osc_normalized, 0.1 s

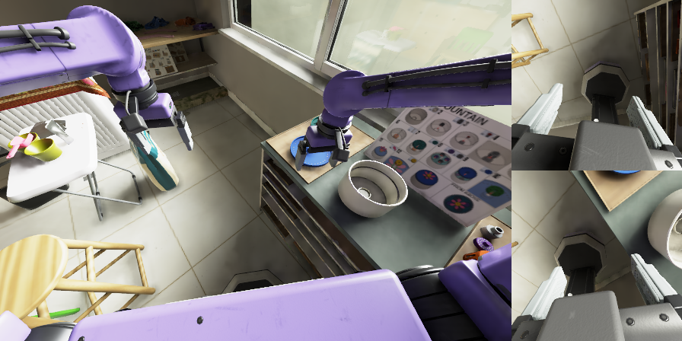R 414 -224 213, 0 0 -100, 0 -100 0, 94. L 455 169 296, 0 0 -100, 0 -100 0, 94. Base. Head -8 54. Camera 126 -8 602, 59 -8 -81, -13 -99 0

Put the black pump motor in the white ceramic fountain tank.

[0.000, 0.000, 0.000, 0.000, 0.000, 0.000, -1.00, 0.000, 0.000, 0.000, 0.000, 0.000, 0.000, -1.00, 0.015, 0.000, -0.018, 0.000, 0.000]
